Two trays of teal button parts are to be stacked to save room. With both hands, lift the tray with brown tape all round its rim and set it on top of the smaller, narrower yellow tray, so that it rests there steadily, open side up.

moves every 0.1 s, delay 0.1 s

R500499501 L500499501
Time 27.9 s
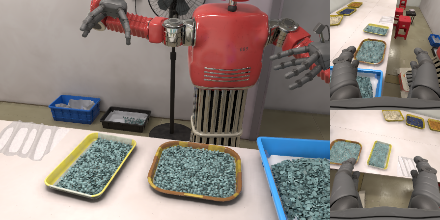C529 R452568494485565426401485507126t518426647i518574647m482574647r482426647e425574596 L587583454412547503503500600126t518574647i518426647m482426647r482574647e670614501

R500501497501500499500t500504500i500496500m500496500r500504500 L499501501499500499500t500496500i500504500m500504500r500496500
R501505490502500498500t500507500i500493500m500493500r500507500 L497504501498501497500t500493500i500508500m500508500r500492500
R502513478504500496500t500510500i500490500m500490500r500510500 L492510501495502494500t500490500i500510500m500510500r500490500
R503522465507500494500t500510500i500490500m500490500r500510500 L487517501492503490500t500490500i500510500m500510500r500490500
R505528457510500492500t500509500i500490500m500490500r500510500 L484523502490503488500t500491500i500510500m500510500r500490500
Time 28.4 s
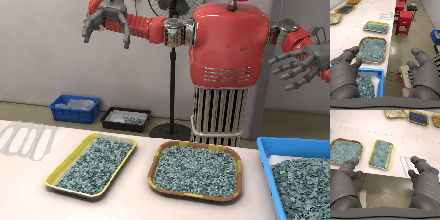C529 R453574485488570430401490506110t518437647i518563647m482563647r482437647e423574586 L585588454416554502506506600110t518563647i518437647m482437647r482563647e669613500

R507531455511500491500t500506500i500490500m500490500r500510500 L483525502490503487500t500493500i500510500m500510500r500490500
R509531456511500490500t500505500i500489500m500489500r500511500 L483525502490504487500t500495500i500511500m500511500r500489500
R510532456511500490500t500505500i500489500m500489500r500511500 L483525503489504486500t500495500i500511500m500511500r500489500
R511533457511500490500t500507500i500489500m500489500r500511500 L483526502489504486500t500494500i500511500m500511500r500489500
R513532460511500491500t500508500i500489500m500489500r500511500 L483526503490504487500t500493500i500511500m500511500r500489500
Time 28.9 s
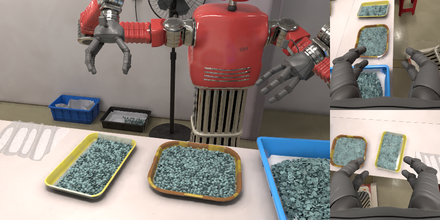C529 R458591463502584446400506505084t518447647i518547647m482547647r482453647e422585555 L576603455431572495516522596084t518553647i518453647m482453647r482547647e665612498

R515532462511500491500t500508500i500489500m500489500r500511500e513519452 L483525503489504487500t500492500i500512500m500512500r500488500
R516533462511499490500t500508500i500489500m500489500r500511500 L483525503489503486500t500491500i500511500m500511500r500489500
R518535463511499490500t500508500i500495500m500495500r500505500 L483526503489504486500t500491500i500505500m500505500r500495500
R519535465511500490500t500508500i500496500m500496500r500504500 L482526503490504486500t500491500i500504500m500504500r500496500
R521536466511500490500t500509500 L482526503489504486500t500495500
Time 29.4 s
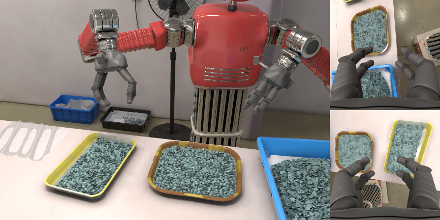C529 R467610444518592465403522507059t518460647i518535647m482535647r482465647e431595532 L568617455449585485529533590058t518540647i518465647m482465647r482535647e659611495

R522536467511500490500t500505500 L482526503489504487500t500495500
R522535470511500490500t500501499i500498499m500498499r500502499 L483526503489504487500t500498499i500503499m500503499r500497499
R524535471511500490500t500505499i500491498m500491498r500509498 L483526503489503487500t500492499i500511498m500511498r500489498e480502495
R524534474511500491500t500502500i500500499m500500499r500500499 L484524503490503487500t500498500i500499500m500499500r500501500e480502495
R523531478510500492500i500502500m500502500r500498500 L485522503491503488500i500497501m500497501r500503501e481501496
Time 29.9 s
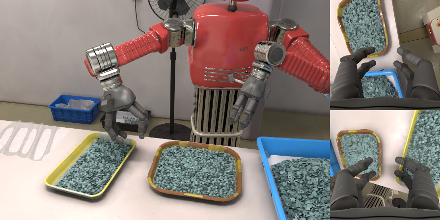C529 R479629429535592485408537513045t518468646i518529646m482529646r482471646e445602513 L560631456469590471543541580043t518532646i518472646m482472646r482528646e650611492

R518523483507500493500i500504501m500504501r500496501 L489516503493503491500
R512515490504500496500 L493510502495502494500
R506507496502501498500 L497504502i500499500m500499500r500501500
L498501501499500499500
R500499500
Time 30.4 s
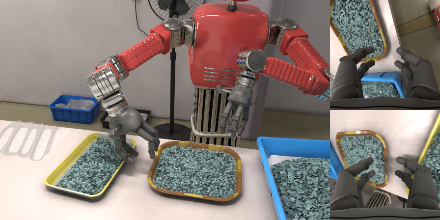C529 R485637423541591492411542517050t518467647i518533647m482533647r482467647e452605507 L556637456477591465550542576050t518533647i518467647m482467647r482533647e646611491

hold
hold
R501498501
hold
R500498501 L501497502
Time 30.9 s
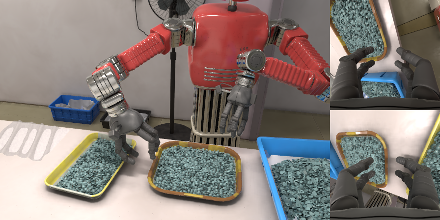C529 R485637423541591492411542517050t518467647i518533647m482533647r482467647e452605507 L556637456477591465550542576051t518533647i518467647m482467647r482533647e645611491

hold
L500497501
hold
hold
R503505500t500502500i500498500m500498500r500502500 L499505498t500498500i500503500m500503500r500497500
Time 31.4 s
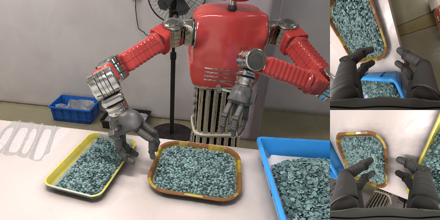C529 R485637423541591492411542517050t518467647i518533647m482533647r482467647e452605507 L556637456477591465550542576051t518533647i518467647m482467647r482533647e646610491

R507512499t500505500i500495500m500495500r500505500 L497513495t500495500i500506500m500506500r500494500
R511521498t500505500i500495500m500495500r500505500 L495522491t500495500
R512523498t500505500i500495500m500495500r500505500 L494525490t500495500i500506500m500506500r500494500
R511521499t500505500i500495500m500495500r500505500 L494522491t500495500i500506500m500506500r500494500
R509517499t500505500i500495500m500495500r500505500 L495518494t500495500i500506500m500506500r500494500
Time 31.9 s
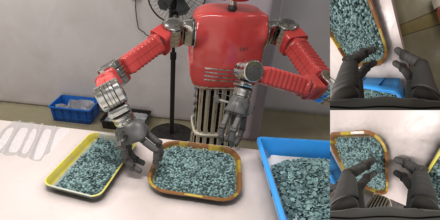C529 R490647422541591492411542517037t518474647i518527647m482527647r482473647e454609507 L554647452477591465550542576036t518526647i518474647m482474647r482526647e644614492

R506511500t500506500i500495500m500495500r500505500 L497511496t500495500i500506500m500506500r500494500
R503506500t500505500i500495500m500495500r500505500 L499506498t500495500i500506500m500506500r500494500
R501502501t500505500i500495500m500495500r500505500 L499502500t500495500i500506500m500506500r500494500
R500500501t500505500i500495500m500495500r500505500 Lt500495500i500506500m500506500r500494500
R500499501t500505500i500495500m500495500r500505500 L500500501t500495500i500506500m500506500r500494500
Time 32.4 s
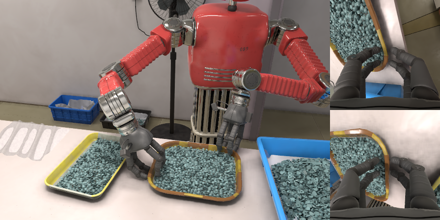C529 R492651422541591492411542517021t518482647i518520647m482520647r482481647e455611507 L553651451477591465550542576019t518518647i518483647m482483647r482517647e643616493

Rt500505500i500495500m500495500r500505500 Lt500495500i500506500m500506500r500494500
Rt500505500i500495500m500495500r500505500 Lt500495500i500506500m500506500r500494500
R500499501t500505500i500495500m500495500r500505500 Lt500495500i500502499m500501499r500494499
Rt500505500i500495500m500495500r500505500 Lt500495500r500494499
Rt500505500i500495500m500494500r500505500 Lt500495500i500500499r500499499
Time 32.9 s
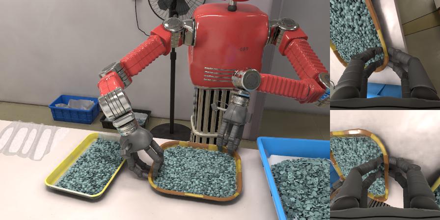C529 R492651422541591492411542517007t518490647i518513647m482513647r482488647e455611507 L553651451477591465550542576008t518511647i518487647m482486647r482510647e643616493

Rt500501500i500494500m500497500r500505500 L500499500t500495500
Ri500499499m500500499r500505499 Lt500496498i500506498m500507498r500494497
Rt500500499i500500499r500506500 Lt500492495i500514494m500515494r500485494
Rt500508497i500491496m500490496r500507497 L500498501t500487493i500521491m500521491r500479491
Rt500513495i500482493m500482493r500513493 Li500521490m500521490r500479490
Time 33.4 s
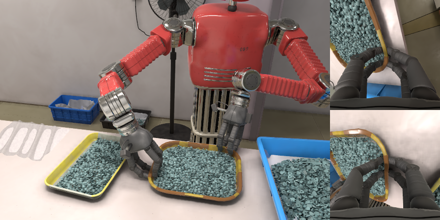C529 R492651422541591492411542517005t518491647i518512647m482512647r482492647e455611507 L553651450477591465550542576003t518508646i518489646m482488646r482507646e643616493

Rt500516493i500477490m500477490r500519489 Lt500487494i500520491m500520491
Ri500479490
Rt500514493
hold
R498496500 L501497501
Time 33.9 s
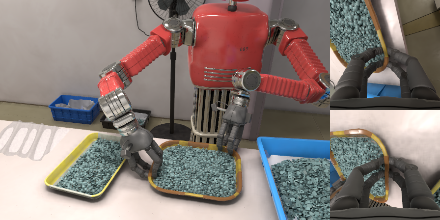C529 R492651422542590492411543517000t518493646i518509646m482509646r482494645e455611507 L553651450477590464550543576002t519508646i518490646m482489646r482506646e643616493

R498492500 L501493501e499500500
R499485500 L501486501e498497498
R499475501 L502476501e498491496
R498469501 L501469501
R498471500 L501471502
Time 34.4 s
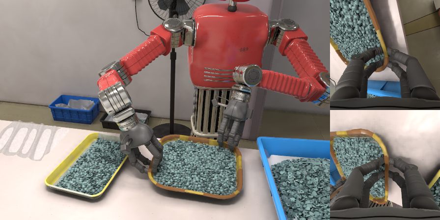C529 R492644422542590492411543517000t518493646i518509646m482508646r482494645e455608506 L553644450476590465549543576001t519507646i518490646m482489646r482507646e643613492

R498479500 L501480502
R498489500 L501490501
hold
hold
hold
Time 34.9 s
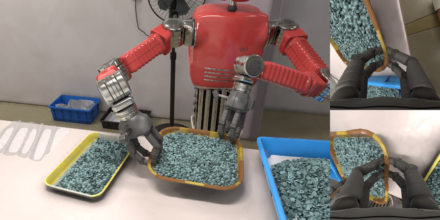C529 R492639422542590492411543517000t518493646i518509646m482508646r482494645e455606505 L553639450476590465549543576001t519507646i518490646m482489646r482507646e642611491

hold
hold
R493497502498501500500 L497497502498501499500
R486497504497502500500 L490498502496502499500
R472498508497504499500 L479498501493504500500
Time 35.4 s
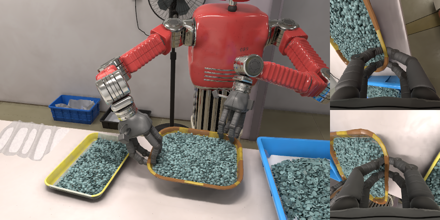C529 R490639423542590491412543517000t518493646i518509646m482508646r482494645e453606507 L551639450475589463550545574001t519507646i518490646m482490646r482507646e641611491

R461497510497505499500 L470498500491505502500
R450497513496507500500 L460498500489506504500
R445497514496508500500 L455498500488507505500e474506501
R442497515498508500500 L452499500489508506500e472507502
R442497515499508500500 L452499500490508506500e473507503
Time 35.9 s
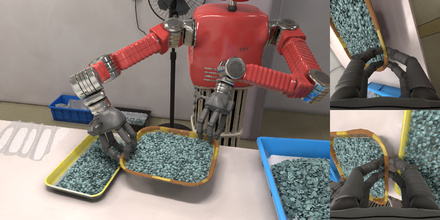C529 R467639428543589482415546525000t518493646i518509646m482508646r482494645e442606518 L530639449464580451554560559000t519505645i518490646m482490646r482506646e630613491

R443497515499508501500 L452498498491508507500e473505503
R443497515499508501500 L452498499491508508500e473505504
R442497515500508501500 L451498498491508508500e473506506
R444498514500508501500 L452498498491508508500e473503506
R445497514500508501500 L452497498492508509500e475494503
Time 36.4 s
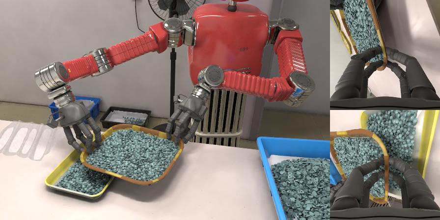C529 R439639435540589477419546536000t518493646i518508646m482508646r482494645e435602527 L505640447447567447552574542000t519504645i518489646m482489647r482506646e615615493

R447498515500508501500 L454497498492508509500e475493503
R451500514500507501500 L457499498492508508500e476495505
R459504512500506501500 L463504499493507507500e479495505
R470509508500505501500 L473508499495505506500e485498505
R480512506 L483510500496503505500
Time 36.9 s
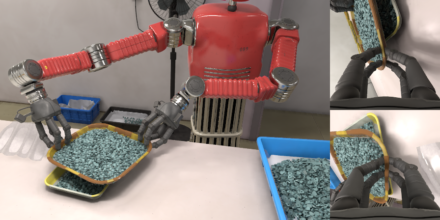C529 R417641440538588472423546544000t518493646i518508646m482508646r482494645e433599528 L484642446434555448547584529000t519503644i518488647m482488648r482506646e603611495

R489511504500502501500 L492509501
R495507502 L497506501
R498504501 L500502501
R498502501 L501500501499501501500
Li500523489m500522489
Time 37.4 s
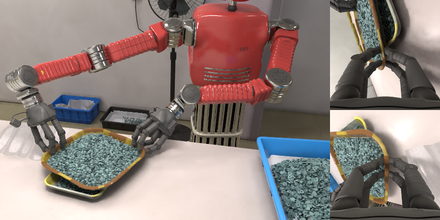C529 R414646441537588472424546545000t518493646i518508646m482507646r482494645e434600528 L481646446433553448546585527000t519502644i518487648m482487648r482506645e601614497

L501499501t500492496r500481491
hold
hold
hold
hold
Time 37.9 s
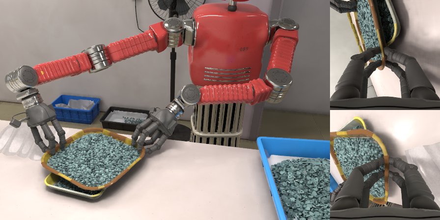C529 R414646441537588472424546545000t518493646i518508646m482507646r482494645e434600528 L481646446432552448546585527000t519502644i518487648m482487648r482506645e601614497

Rt500511495i500483491m500484492r500515493 Lt500494497i500521490m500521490r500483492
Rt500496499i500499497m500500498r500499498 L502498501t500506501i500508495m500508495r500497498
R499498501t500476501i500521501m500522501r500477502 L503498501t500523503i500489499m500489498r500517501
Rt500472501i500532500m500533501r500467501 L503498501t500528503i500480499m500480499r500527502
R500496502t500472500i500531501m500531501r500468501 L503497502t500524501i500478499m500478499r500528501
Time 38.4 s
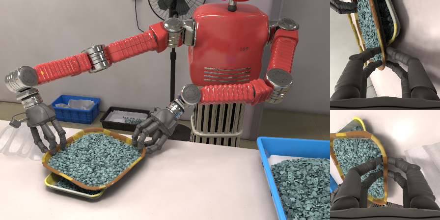C529 R413645441536589472424546546034t518474647i518524647m482524647r482476647e434600528 L482646446432552448545585526026t519521647i518480647m482479646r482518646e601614496

R500496502t500485500i500517500m500517500r500482500 Lt500512500i500487500m500487500r500516500
R499495502t500494500r500494500 L502497502r500506500
R499494501 L503496503r500501500
R498492502 L505494504
R496489504 L507492506
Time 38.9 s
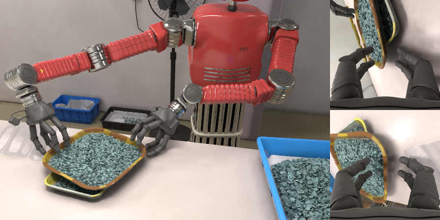C529 R413644442536589472424546546065t518459647i518540647m482540647r482459647e433600528 L483645447432552448545585526051t519533647i518466647m482467646r482534647e603614496

R493482506 L512485511
R491475509 L518477515
R489468511 L523469518
R487467511 L524466519
R489473509 L520470515
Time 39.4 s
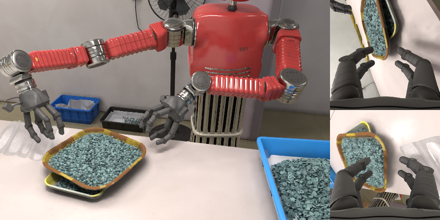C529 R408631446536589472424546546065t518459647i518540647m482540647r482459647e432594529 L493634454432551448545586526051t519533647i518466647m482467646r482533647e614611492

R494482506 L514479510
R497491503 L506489505
hold
R500498501
hold
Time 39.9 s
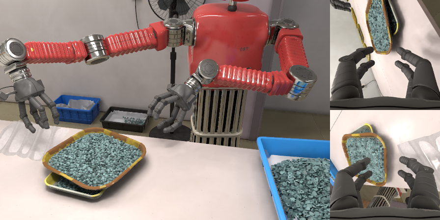C529 R406627447536589472424546546065t518459647i518540647m482540647r482459647e432591528 L496628456432552448545585526051t519533647i518466647m482467646r482533647e617608490

hold
hold
R500498501
R500497501
hold
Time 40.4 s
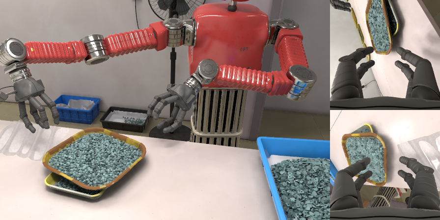C529 R406627447536589472424546546065t518459647i518540647m482540647r482459647e432591528 L496628457432552448545585526051t519533647i518466647m482467646r482533647e617608490

hold
hold
hold
hold
hold
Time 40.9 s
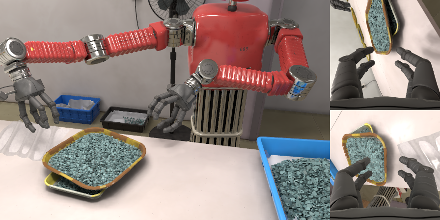C529 R406627447536589472424546546065t518459647i518540647m482540647r482459647e432591528 L496628457432552448545585526051t519533647i518466647m482467646r482533647e617608490

hold
hold
hold
hold
hold
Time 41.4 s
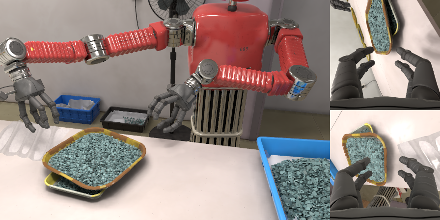C529 R406627447536589472424546546065t518459647i518540647m482540647r482459647e432591528 L496628457432552448545585526051t519533647i518466647m482467646r482533647e617608490

done
